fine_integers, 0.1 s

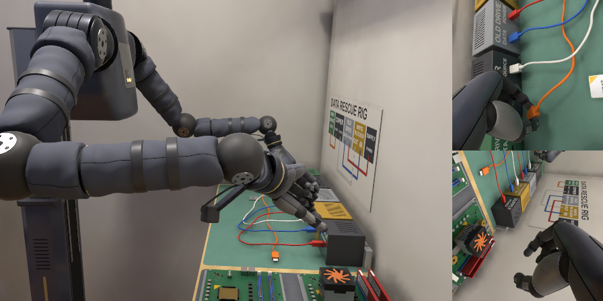R 535 -402 211, 77 -7 -63, 9 100 0, 16, tips 15 25 125, 15 69 126, 7 43 74, -10 40 66, -22 39 60. L 611 283 59, 11 29 -95, -43 87 22, 5, tips 15 -33 124, 16 -60 126, 7 -45 62, -10 -43 56, -22 -42 51. Base. Camera 341 -974 466, 5 97 -22, 100 -4 2
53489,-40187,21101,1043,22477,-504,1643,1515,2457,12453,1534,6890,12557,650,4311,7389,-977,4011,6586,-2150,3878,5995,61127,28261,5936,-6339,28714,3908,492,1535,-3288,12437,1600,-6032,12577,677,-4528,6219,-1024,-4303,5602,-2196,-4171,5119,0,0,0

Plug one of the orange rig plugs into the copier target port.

53480,-40185,21103,1044,22477,-505,1687,1528,2436,12456,1504,6916,12560,643,4332,7325,-956,4087,6515,-2129,3880,6000,61619,27628,5863,-4490,28344,2595,0,1733,-4892,11936,1809,-4516,12034,673,-4480,6258,-1066,-4250,5557,-2158,-4166,5116,11,0,0
